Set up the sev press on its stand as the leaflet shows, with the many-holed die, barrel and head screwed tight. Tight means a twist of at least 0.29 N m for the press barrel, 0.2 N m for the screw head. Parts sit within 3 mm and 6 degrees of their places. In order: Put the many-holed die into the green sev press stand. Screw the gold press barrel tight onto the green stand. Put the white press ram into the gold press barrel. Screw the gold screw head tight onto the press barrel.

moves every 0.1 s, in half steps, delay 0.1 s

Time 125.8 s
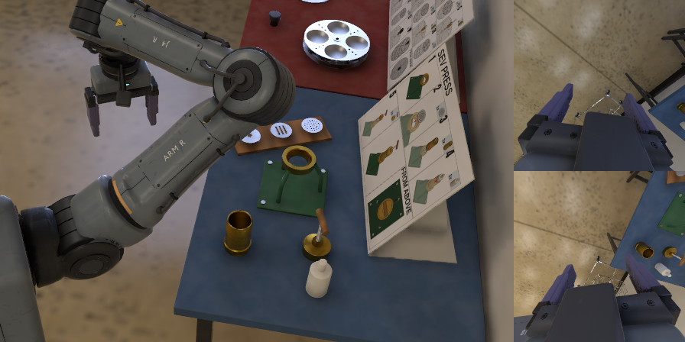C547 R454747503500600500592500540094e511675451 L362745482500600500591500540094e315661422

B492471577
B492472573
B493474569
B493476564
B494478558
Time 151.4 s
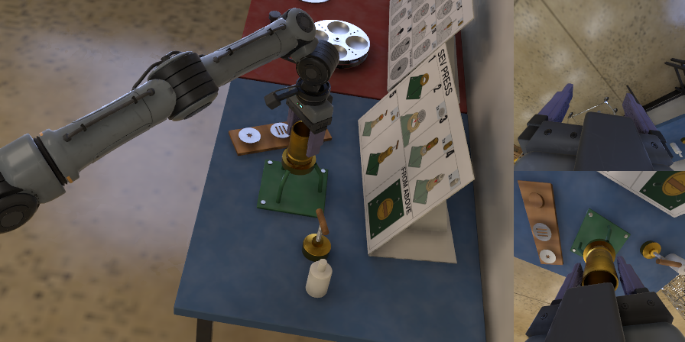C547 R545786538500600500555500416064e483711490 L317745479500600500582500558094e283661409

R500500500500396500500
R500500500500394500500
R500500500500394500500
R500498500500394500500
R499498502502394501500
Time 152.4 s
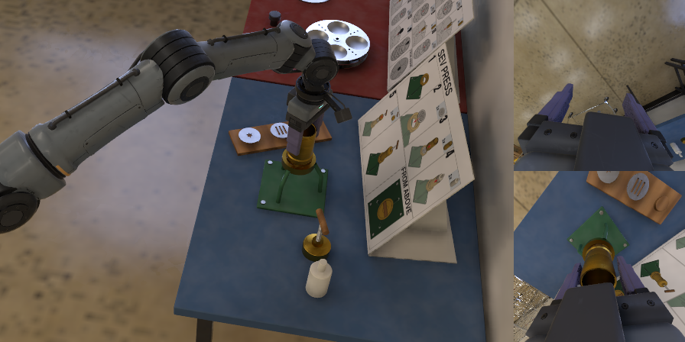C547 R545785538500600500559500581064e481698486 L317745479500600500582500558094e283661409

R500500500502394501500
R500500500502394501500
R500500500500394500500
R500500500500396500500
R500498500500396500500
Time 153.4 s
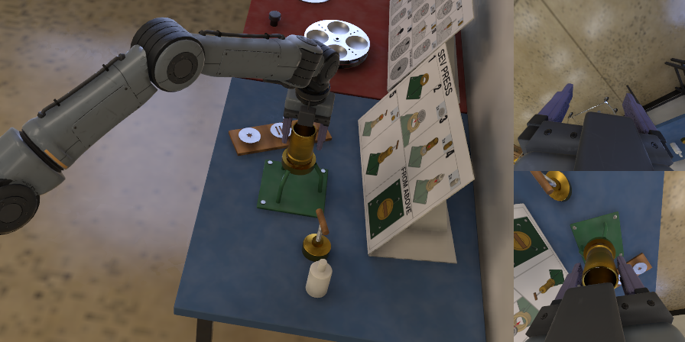C547 R545785538500600500400500508064e477695490 L317745479500600500582500558094e283661409

R500500500499394502500
R500500500502394501500
R500502500502394501500
R500500500499394502500
R500500500499396502500
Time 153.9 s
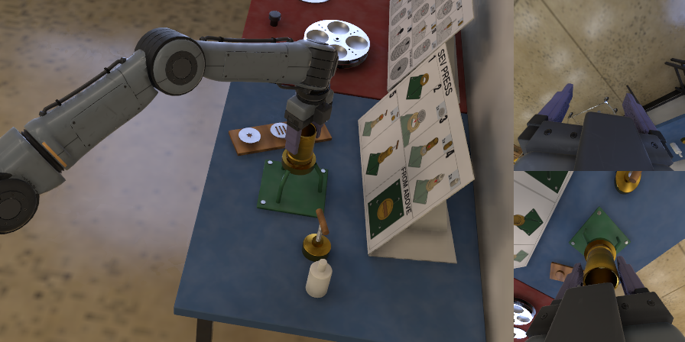C547 R545785538500600500433500426064e478702493 L317745479500600500582500558094e283661409

R500500500500396500500
R500500500500394500500
R500500500499394502500e515528491
R500500500501396503500e510512492
R498500499502420501500
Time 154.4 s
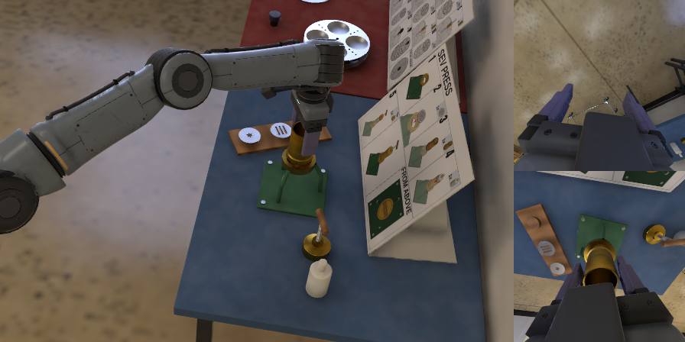C547 R545785538500600499537499407064e481710493 L317745479500600500582500558094e283661409

R500500500500462500500
hold
R500500500500500500500
R500500500500500500500
R500500500500500500460
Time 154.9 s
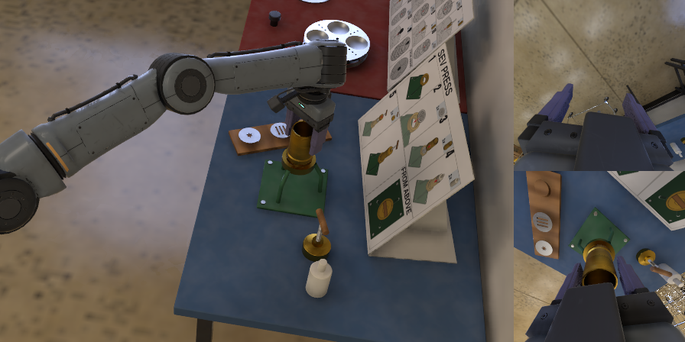C547 R545785538500600500568500427064e482711492 L317745479500600500582500558094e283661409

R500500500500500500460
R500500500500500500460
hold
hold
R500500500500500500460
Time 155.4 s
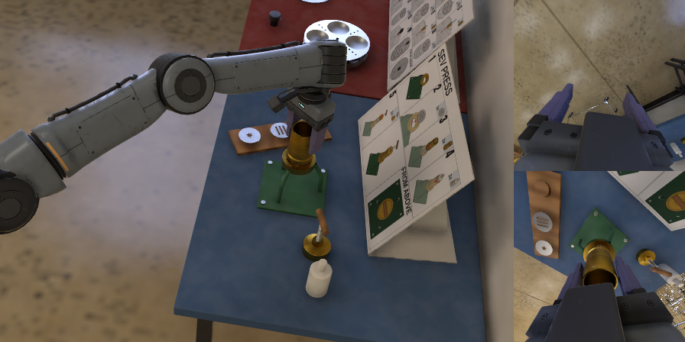C547 R545785538500600500568500427058e482711492 L317745479500600500582500558094e283661409

R502500501500500500490
R503500502500500500490
R503500502500524500490
R503500502500568500500
R503500502500598500500
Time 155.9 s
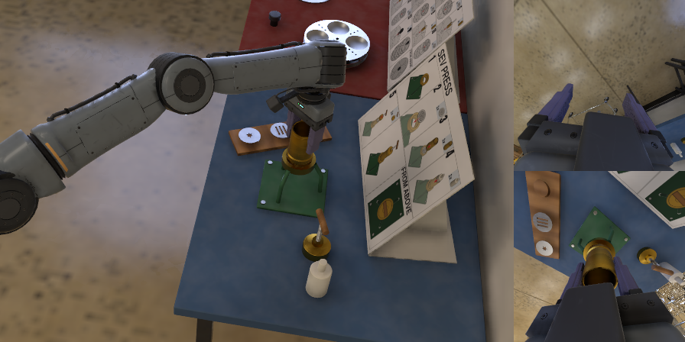C547 R544785538500600500563500422052e482710492 L316745479500600500582500558094e283661409

R503500502500608500500
R503500502498610499500
R503500502498610499500
R503500502498610499500
R503500502498608499500
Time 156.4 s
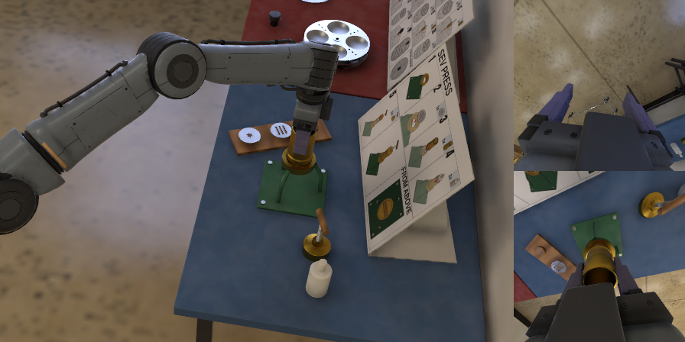C547 R544785537500600500471500404052e478702493 L316745479500600500582500558094e283661409

R503500502498608499500
R502500504498610499500
R502500504498610499500
R502500504500608500500
R502500504500608500500
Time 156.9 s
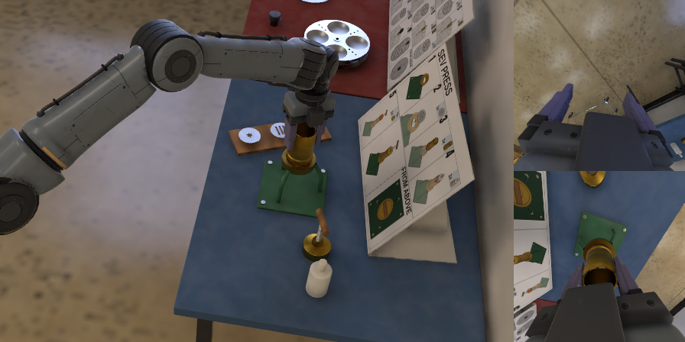C547 R544785537500600500406500465052e477696491 L317745479500600500582500558094e283661409

R502500504500610500500
R502500504500608500500
R502500504500608500500
R502500504500610500500
R502500504500610500500
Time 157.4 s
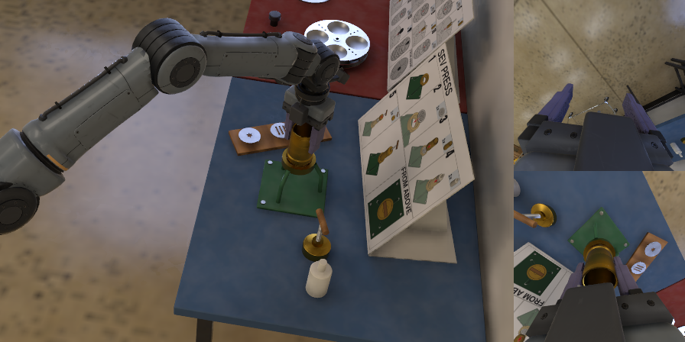C547 R544785537500600500420500561052e478694488 L317745479500600500582500558094e283661409

R502500504500608500500
R502500504498608499500
R503500502498610499500
R503500502498610499500
R503500502498608499500
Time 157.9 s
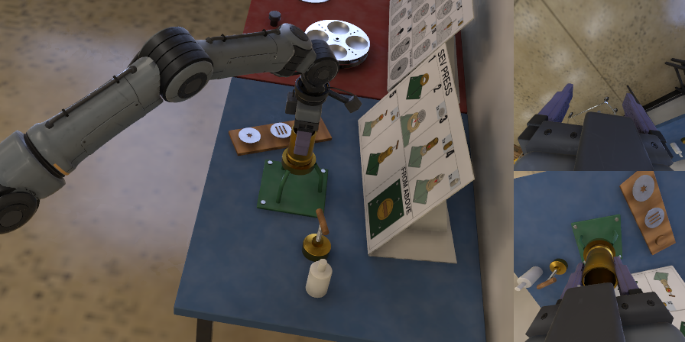C547 R544785537500600500510500599052e481697486 L317745479500600500582500558094e283661409

R503500502498608499500
R502500504498608499500
R502500504498608499500
R503500502500608500500
R503500502500610500500
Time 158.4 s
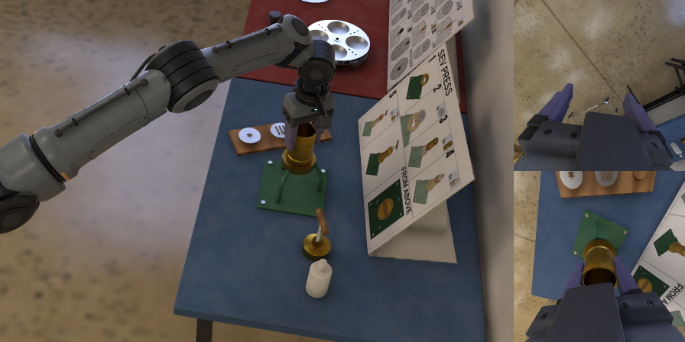C547 R544786537500600500594500534052e483703486 L317745479500600500582500558094e283661409

R503500502500610500500
R502500504500608500500
R502500504500596500500e494522517
R503500502500574500500
R503500502500552500500e496506507
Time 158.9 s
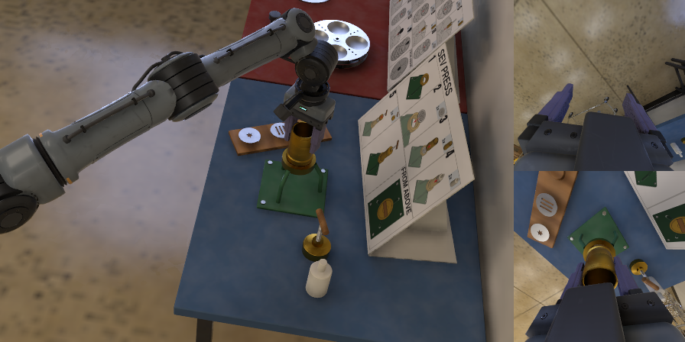C547 R545786537500600500581500441052e484711490 L316745479500600500582500558094e283661409

R502500504500534500500
R502500504500520500500
R502500504500512500500e499500502
hold
hold
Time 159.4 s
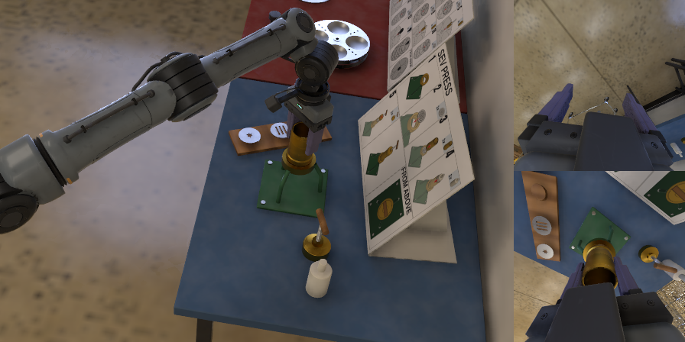C547 R544786537500600500562500422052e483712491 L316745479500600500582500558094e283661409

R503498502500506500500
hold
hold
R502498504500506500514
hold
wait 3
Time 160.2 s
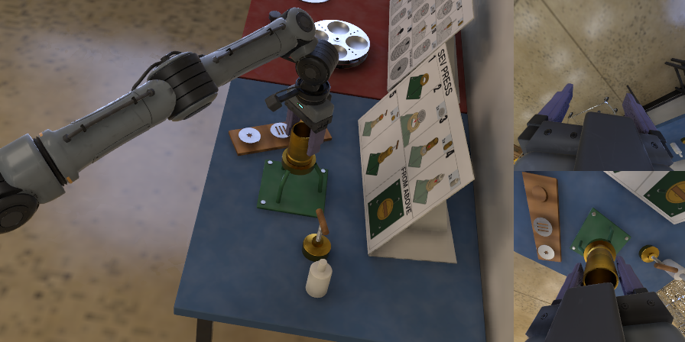C547 R545785538500600500561500421066e483712491 L317745479500600500582500558094e283661409

hold
R498490499
R500466500
R503444492500496500500e495460490
R505432474500488500500e499442473
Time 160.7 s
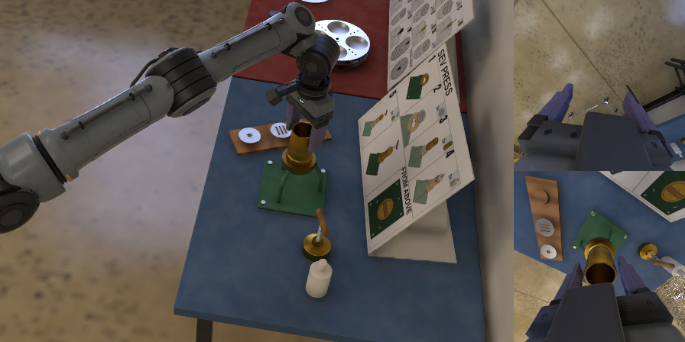C547 R545781538500600500560500420066e482710491 L317745479500600500582500558094e283661409

R507442452500476500500e507432449
R510468433500462500500e518440428
R511490417500452500500e523450417
R513502406499444502500e518456409
R515510400499440502500
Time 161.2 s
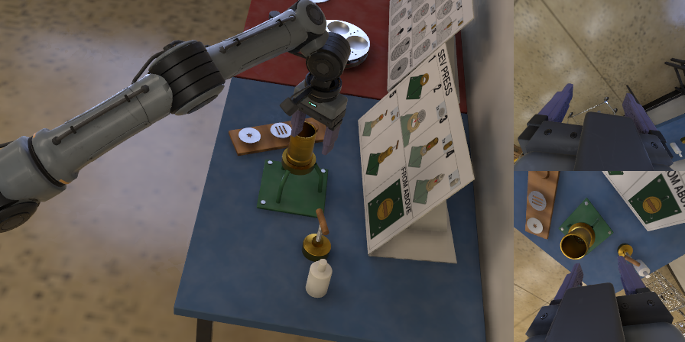C547 R548771521500600500583500444066e486694476 L317745479500600500582500558094e283661409

R516516396500436500500
R514522397500436500500
R514526397500436500500
R515530400500436500500
R515536404500436500500
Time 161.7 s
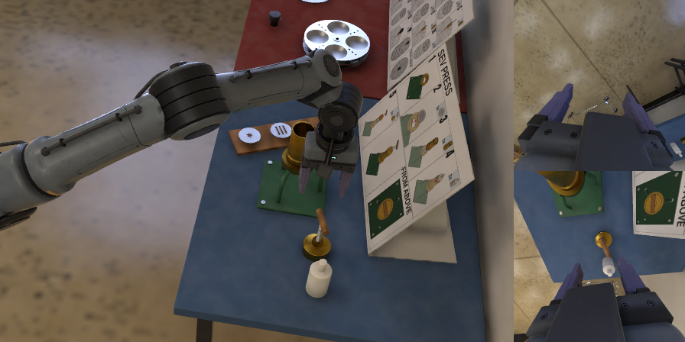C547 R552777493500600500600500502066e488686453 L317745479500600500582500558094e283661409

R514542409498438499500e495490463
R513546422498448499500e498496475
R509546439500462500500
R505540463500480500500
R504532483
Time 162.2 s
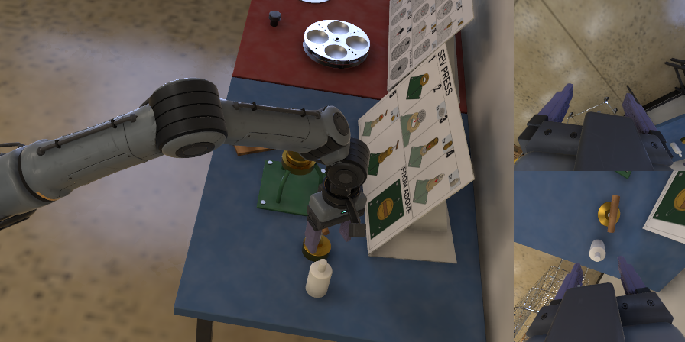C547 R555789472500600500588500547066e488685443 L317745479500600500582500558094e283661409

R501518496
hold
hold
hold
R499502497
R496506495
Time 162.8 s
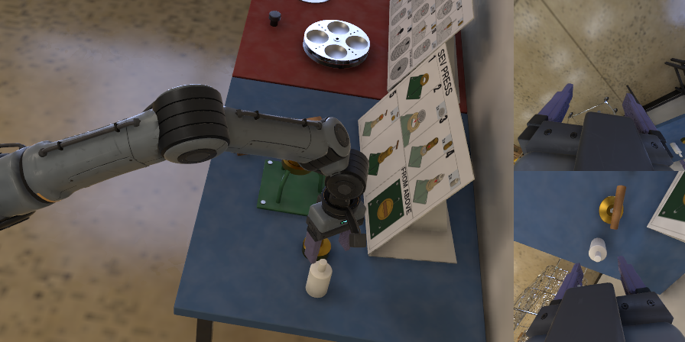C547 R556792470500600500588500548066e490687442 L317745479500600500582500558094e283661409

R496514495
R497518498
R498512499
R500504500
hold
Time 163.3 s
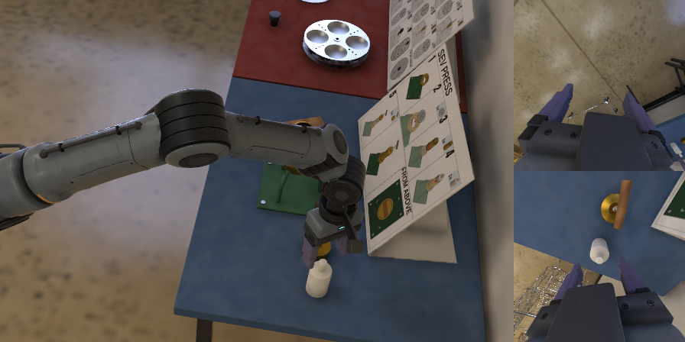C547 R555795470500600499588500548066e490688441 L317745479500600500582500558094e283661409

hold
R499512502500500500464
R499522502
R499522502
R500516500
R500512500
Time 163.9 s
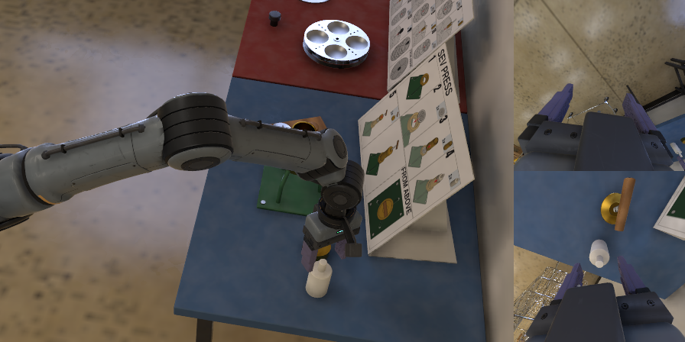C547 R555798470500600499588500548066e491690441 L317745479500600500582500558094e283661409

R500510500
hold
hold
hold
R500500500500500500470
hold
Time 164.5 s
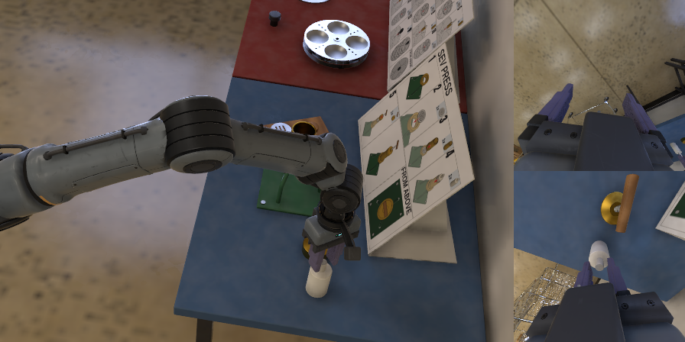C547 R555801470500600499588500548030e492691441 L317745479500600500582500558094e283661409

hold
hold
hold
hold
R500488500
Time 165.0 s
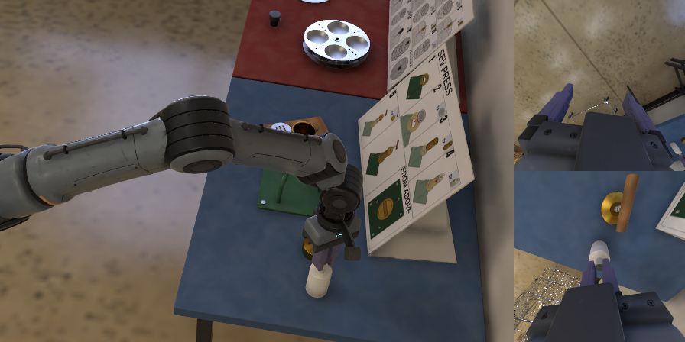C547 R555801470500600499588500548015e492691441 L317745479500600500582500558094e283661409

R500466500500496500500
R499440504500486500500
R500416512500474500500
R498404525500462500500
R495406537502454501500
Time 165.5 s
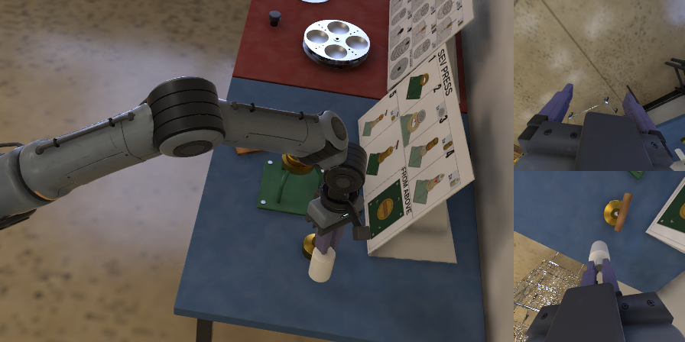C547 R554786472500600499580500560015e488684442 L317745479500600500582500558094e283661409

R493412551502450501500
R493418562500448500500
R491426573500448500500
R488434581500448500500
R488444585500450500500
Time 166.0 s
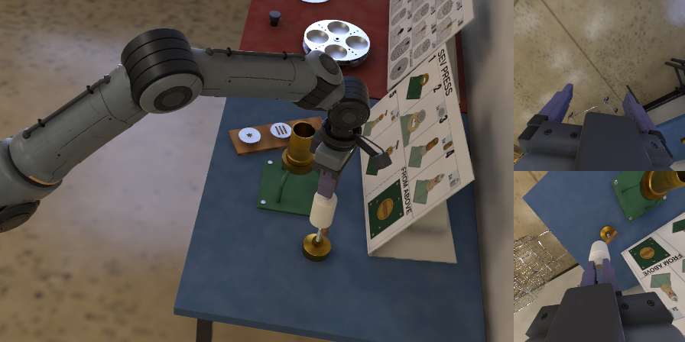C547 R552763488500600500543500590015e479673453 L317745479500600500582500558094e283661409

R489452591500450500500
R488458595500448500500
R487462597502448501500
R486470598502450501500
R488478599500450500500
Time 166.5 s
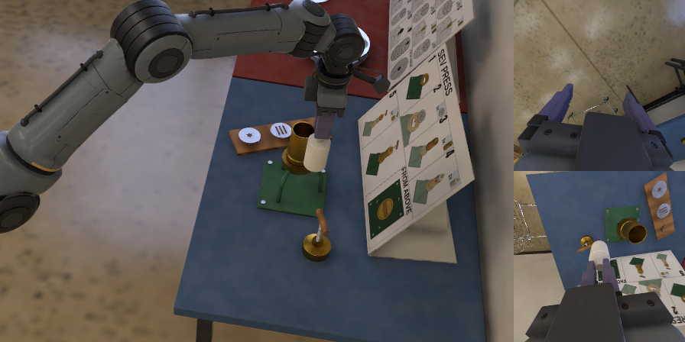C547 R549752511500600500500500600015e473673469 L317745479500600500582500558094e283661409

R489484593500458500500
R489490583500470500500
R491496566502482501500
R494502546
R497504527
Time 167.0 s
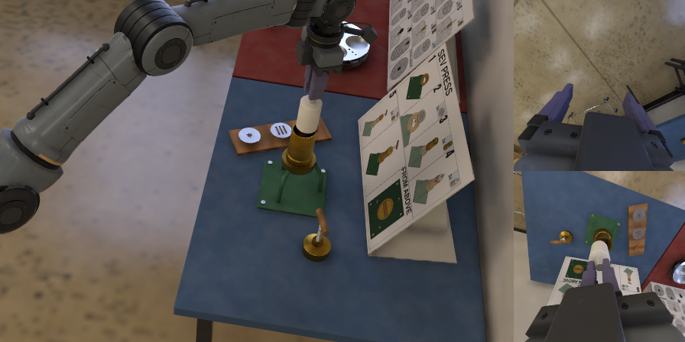C547 R545748535499600499466500594015e472681483 L317745479500600500582500558094e283661409

R501502510501500498500
hold
R500498500
hold
R500504500
R501514498
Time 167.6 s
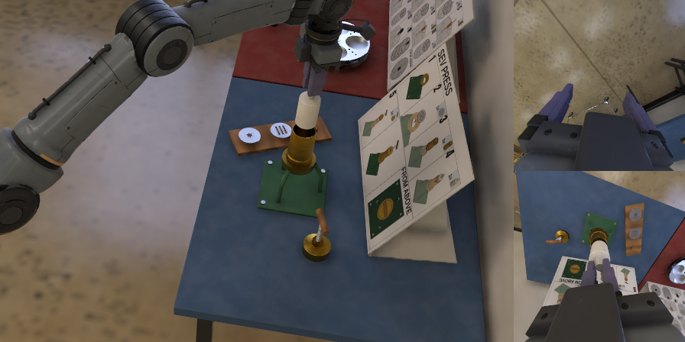C547 R545749538500600500466500594015e473683485 L317745479500600500582500558094e283661409

R501522498
R500524500
R502526501
R502528501
R500542500
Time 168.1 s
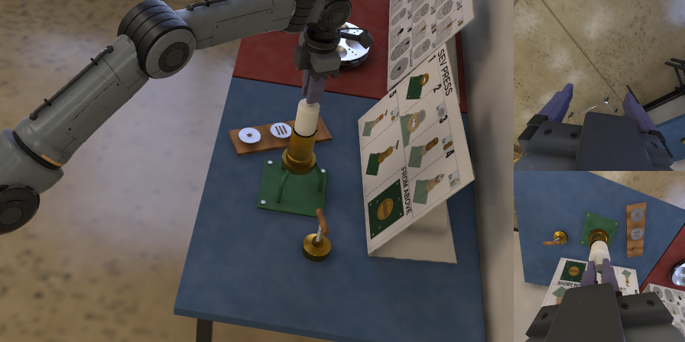C547 R545754538500600500466500594015e473684485 L317745479500600500582500558094e283661409

R500556500
R500564500
R500564500
R500556500
R502542501
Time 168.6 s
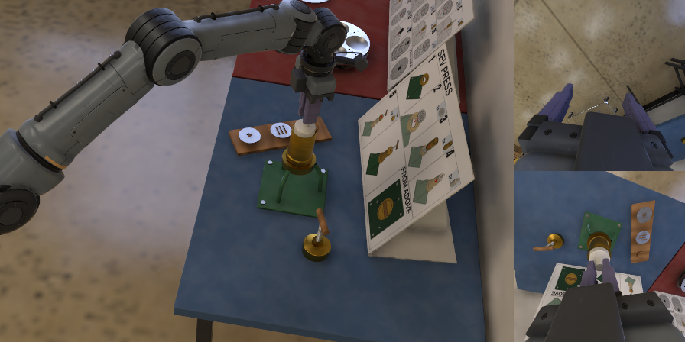C547 R545769538500600500466500594015e476688485 L317745479500600500582500558094e283661409

R502524501
R502508501
hold
hold
R502500501500500500521
hold
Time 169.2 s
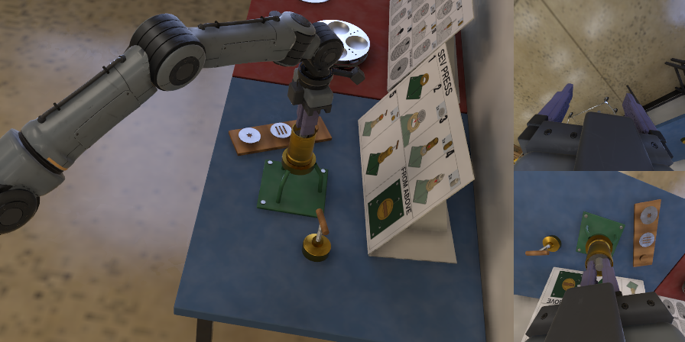C547 R545776538500600500466500594015e477691486 L317745479500600500582500558094e283661409

hold
hold
hold
hold
R498498499
R500482493500494500500
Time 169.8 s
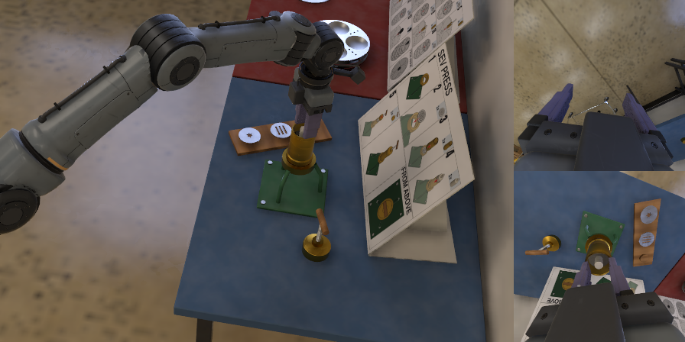C547 R545775538500600500466500594036e477691486 L317745479500600500582500558094e283661409

R505468482500482500500
R514470457500460500500
R519484431500438500500
R521500416500426500500
R521514413500422500500
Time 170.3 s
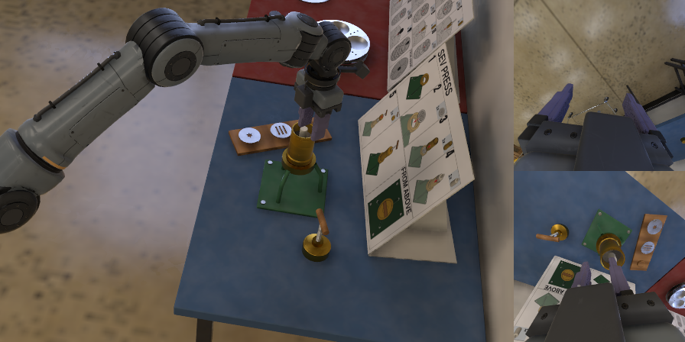C547 R548770529500600500440500580036e477685481 L317745479500600500582500558094e283661409

R521524413499422502500
R521532416499422502500
R520542422500422500500
R518546428500426500500
R515548440500436500500e516526505
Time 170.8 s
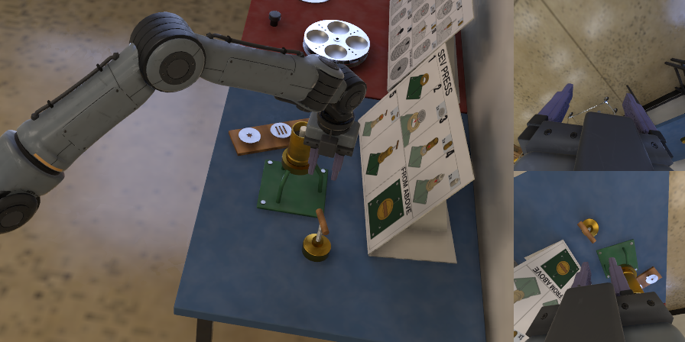C547 R554777506500600500402500518036e479683475 L317745479500600500582500558094e283661409

R511548457500450500500
R506542476500472500500
R503532488500490500500
R502518497
R500506500
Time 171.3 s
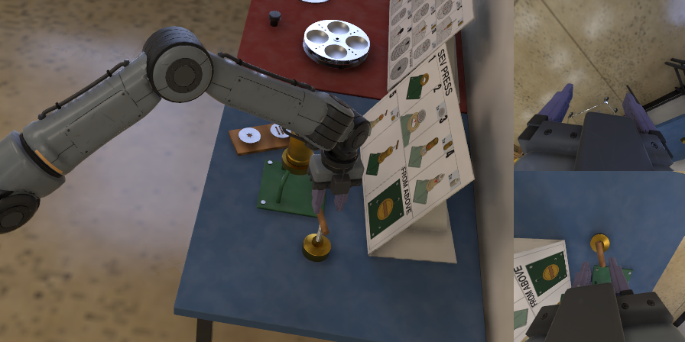C547 R556789495500600500402500480036e482689477 L317745479500600500582500558094e283661409

hold
hold
R499522497
R496546495500502500500
R495552497
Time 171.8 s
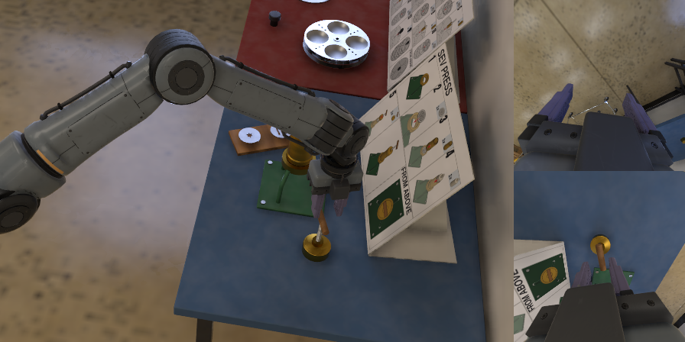C547 R556793495500600500402500480036e483690477 L317745479500600500582500558094e283661409

R498542499
R502528501
R502516501
R500506500
hold
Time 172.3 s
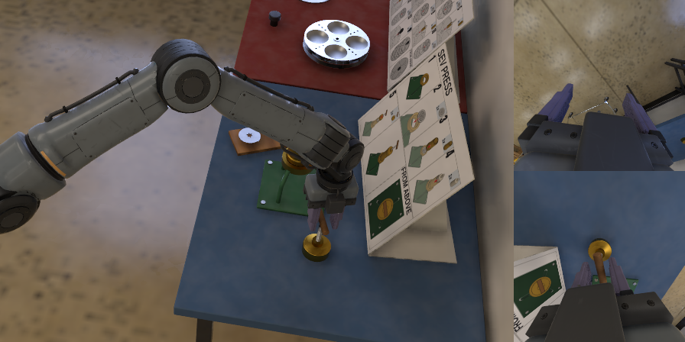C547 R556801495500600500402500481036e485695478 L317745479500600500582500558094e283661409

hold
hold
R500500500500500500464
hold
hold
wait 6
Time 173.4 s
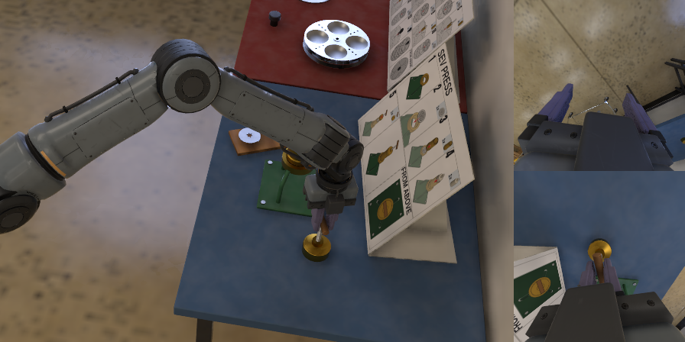C547 R556802495500600500402500481013e485696478 L317745479500600500582500558094e283661409

hold
R500492500500498500500
R499476502500496500500
R499456504500486500500
R501444506500470500500
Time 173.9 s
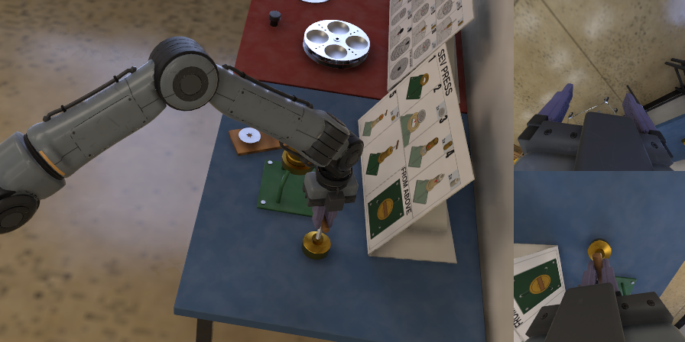C547 R555800495500600500402500479013e484694478 L317745479500600500582500558094e283661409

R501438510500450500500
R498432513500436500500
R497430519502428501500
R496432521499426502500
R496436524499424502500
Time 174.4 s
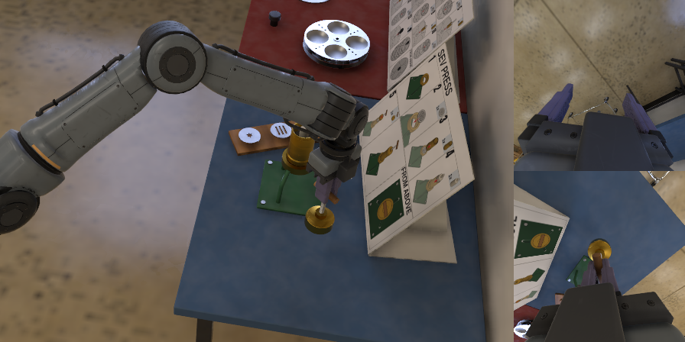C547 R555781499500600500429500430013e479688480 L317745479500600500582500558094e283661409

R493436529500424500500
R494438532500426500500
R492440538502426501500
R491444539501424503500
R490446541500424500500
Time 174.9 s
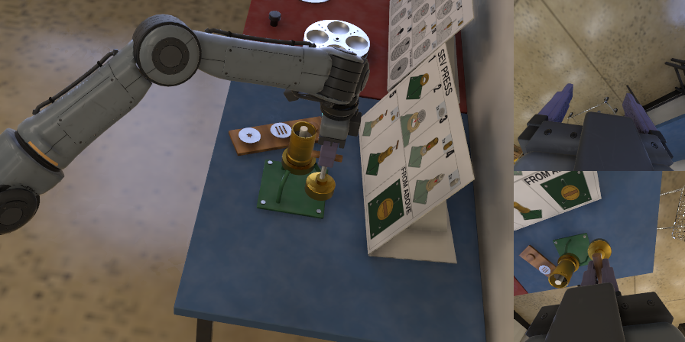C547 R553764507500600500493500400013e477686481 L317745479500600500582500558094e283661409

R488450547500426500500
R488452552500426500500
R489458553500424500500
R487462556502424501500
R486468558502428501500
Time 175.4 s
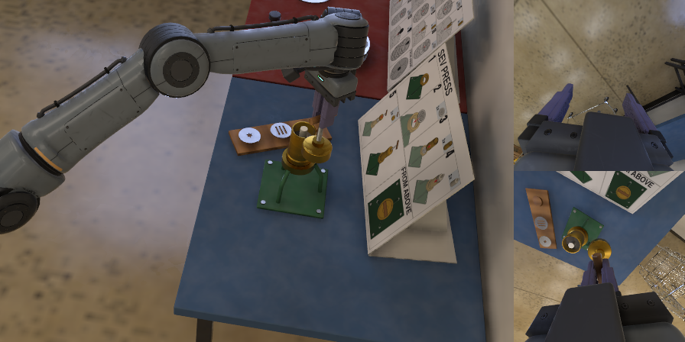C547 R549751521500600499561499421013e480689479 L317745479500600500582500558094e283661409

R486472558500432500500
R487482553500444500500
R488492547502462501500
R492502538502480501500
R496512528500492500500
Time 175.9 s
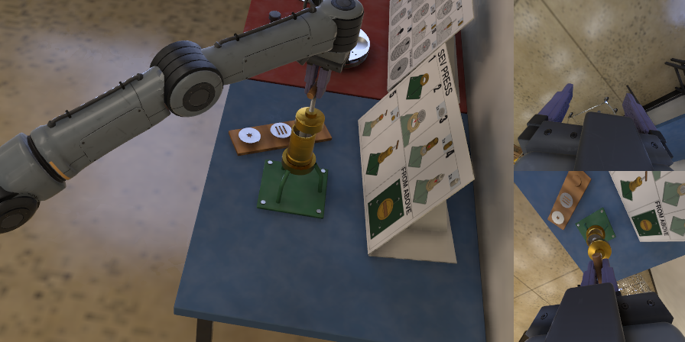C547 R545746535500600500592500461013e485699480 L317745479500600500582500558094e283661409

R497514519
hold
hold
hold
R500510500500476500500
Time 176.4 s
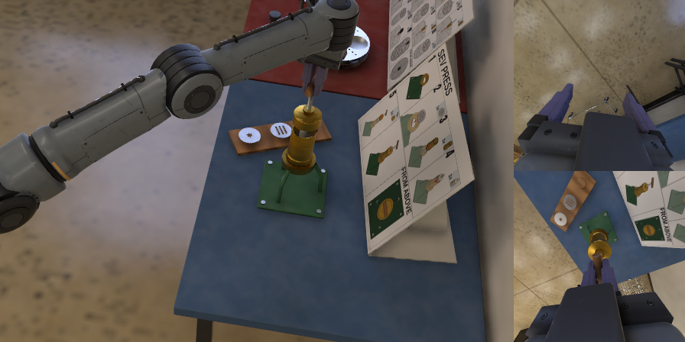C547 R545749538500600500593500463013e485702483 L317745479500600500582500558094e283661409

R501522498500454500500
R499528497500462500500
R500522500500478500500
R500516500500490500500
R500512500
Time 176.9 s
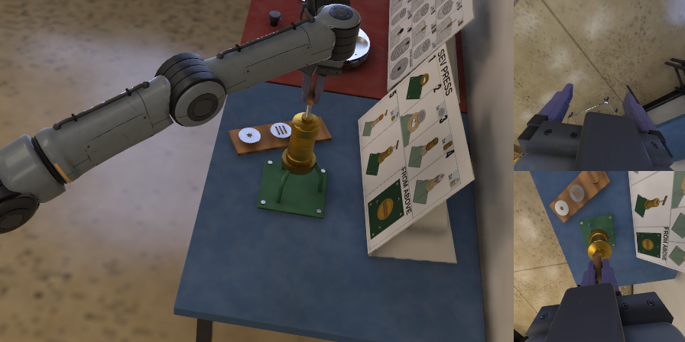C547 R545754538500600500599500488013e487706483 L317745479500600500582500558094e283661409

R500508500
R502506501500508500500
R502506501500546500500
R503506502500586500500e488472504
R503506502500606500500
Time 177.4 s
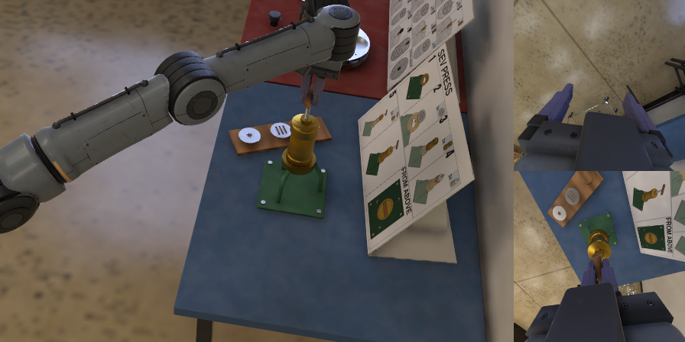C547 R544755538500600500594500467013e486706483 L317745479500600500582500558094e283661409

R503506502500610500500
R502506501500610500500
R503506502500610500500
R503506502500612500500
R503506502500612500500
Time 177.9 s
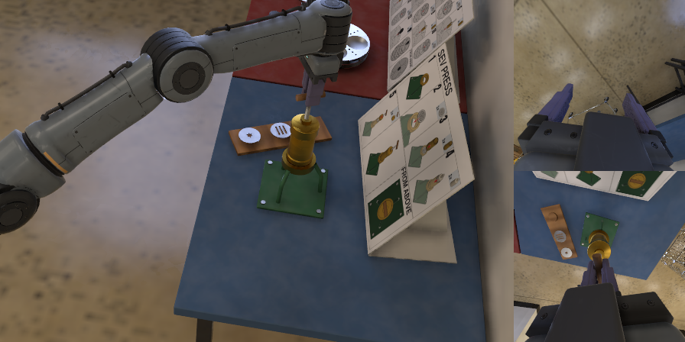C547 R545755537500600500522500402013e481696485 L316745479500600500582500558094e283661409

R503506502500610500500
R503506502500610500500
R503506502501610498500
R503506502501610498500
R503506502499610497500
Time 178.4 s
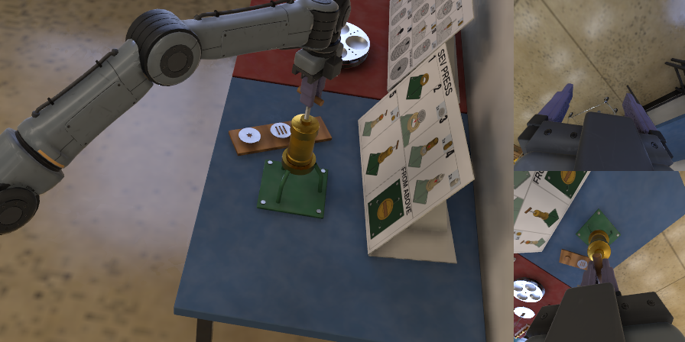C547 R545755537499600500435499424013e476688485 L317745479500600500582500558094e283661409

R503506502499610497500
R503506502499612497500
R503506502498612499500
R503506502498610499500
R503506502499610497500
